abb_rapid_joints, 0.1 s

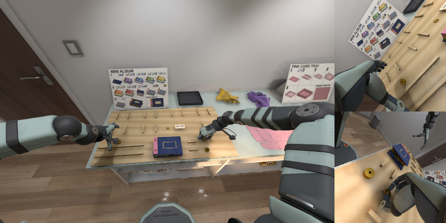R joints 120 38 15 90 -4 -43 -111, 481 -246 16, 0 0 -100, -1 100 0, 7, tips 15 24 91, 15 52 92, 6 36 57, -9 34 51. L joints 136 54 43 131 56 19 -21, 458 247 117, -1 1 -100, -100 -1 1, 81, tips 13 25 94, 18 -104 95, 4 -105 96, -11 -105 93. Torso joints 680. Base. Camera 136 -5 615, 71 -4 -71, -6 -100 0
T_ROB_R: MoveAbsJ [119.6,38.0,14.8,90.3,-3.7,-42.9,-111.1], vmax, fine, tool0;
T_ROB_R: g_MoveTo 7.4;
T_ROB_R: Set_thumb [15.0,24.0,90.7];
T_ROB_R: Set_index [15.0,51.6,91.5];
T_ROB_R: Set_middle [5.7,36.4,57.4];
T_ROB_R: Set_ring [-8.6,34.2,51.3];
T_ROB_L: MoveAbsJ [136.4,53.8,43.2,130.6,55.8,19.4,-21.4], vmax, fine, tool0;
T_ROB_L: g_MoveTo 80.6;
T_ROB_L: Set_thumb [13.1,25.5,93.8];
T_ROB_L: Set_index [18.0,-103.7,95.0];
T_ROB_L: Set_middle [3.7,-105.0,95.7];
T_ROB_L: Set_ring [-10.9,-105.0,92.5];
Set_torso [679.7];
Set_base [0.0,0.0,0.0];

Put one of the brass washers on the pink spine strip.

T_ROB_R: MoveAbsJ [123.4,38.3,14.1,91.9,-2.8,-44.1,-110.2], vmax, fine, tool0;
T_ROB_R: g_MoveTo 0.0;
T_ROB_R: Set_thumb [14.0,26.0,89.7];
T_ROB_R: Set_index [15.0,48.6,90.5];
T_ROB_R: Set_middle [5.7,36.4,55.3];
T_ROB_R: Set_ring [-8.6,35.2,49.3];
T_ROB_L: MoveAbsJ [136.5,53.9,43.2,130.7,55.9,19.4,-21.4], vmax, fine, tool0;
T_ROB_L: Set_thumb [13.0,26.0,93.7];
T_ROB_L: Set_index [17.9,-103.0,94.7];
T_ROB_L: Set_ring [-10.8,-104.2,93.2];
Set_base [-0.1,0.1,0.0];
